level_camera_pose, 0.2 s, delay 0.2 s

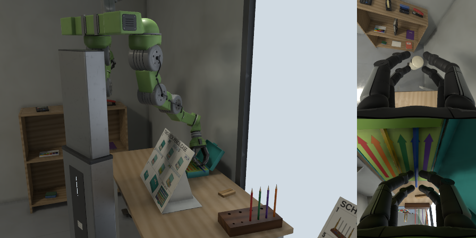R 126 667 1658, 15 88 -44, 95 0 32, 9, tips 18 -12 147, 18 13 147, -18 12 147, -18 -12 146. L -481 168 2155, -11 67 73, 90 -25 36, 25, tips 18 21 147, 18 -20 147, -18 -20 147, -18 20 147. Base. Camera 1489, 0 24 97, 100 0 0
R532667664515588456595500532009t500500500i500500500m500500500r500500500 L380542789489567573590475536025t500500500i500500500m500500500r500500500 B500500500

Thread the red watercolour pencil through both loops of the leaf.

R536665650515588454595500532000t500508500i500491500m500493500r500507500
